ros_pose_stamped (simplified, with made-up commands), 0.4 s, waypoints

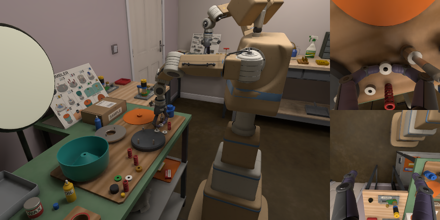R 317 -351 1156, 0 0 -100, 0 100 0, 126, tips 0 -74 146, 0 74 147. L 450 134 861, 0 0 -100, -30 -95 0, 23, tips 0 21 129, 0 -18 130. Base. Camera 5 1092 1495, 36 -82 -45, -92 -39 -1
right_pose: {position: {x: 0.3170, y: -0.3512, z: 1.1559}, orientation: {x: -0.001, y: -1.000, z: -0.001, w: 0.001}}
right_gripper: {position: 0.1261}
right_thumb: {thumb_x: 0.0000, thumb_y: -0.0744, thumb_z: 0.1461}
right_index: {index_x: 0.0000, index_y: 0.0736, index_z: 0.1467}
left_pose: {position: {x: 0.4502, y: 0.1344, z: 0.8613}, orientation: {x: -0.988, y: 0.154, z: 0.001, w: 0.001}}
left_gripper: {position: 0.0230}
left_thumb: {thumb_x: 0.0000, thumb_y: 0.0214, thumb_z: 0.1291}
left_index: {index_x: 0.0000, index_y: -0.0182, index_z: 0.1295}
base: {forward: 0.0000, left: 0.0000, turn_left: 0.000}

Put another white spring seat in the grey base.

right_pose: {position: {x: 0.3169, y: -0.3511, z: 1.1561}, orientation: {x: -0.001, y: -1.000, z: -0.001, w: 0.001}}
left_pose: {position: {x: 0.4516, y: 0.1372, z: 0.9276}, orientation: {x: -0.989, y: 0.149, z: 0.000, w: 0.001}}
left_gripper: {position: 0.0070}
left_thumb: {thumb_x: 0.0000, thumb_y: 0.0158, thumb_z: 0.1272}
left_index: {index_x: 0.0000, index_y: -0.0110, index_z: 0.1275}
base: {forward: 0.0000, left: 0.0001, turn_left: 0.000}
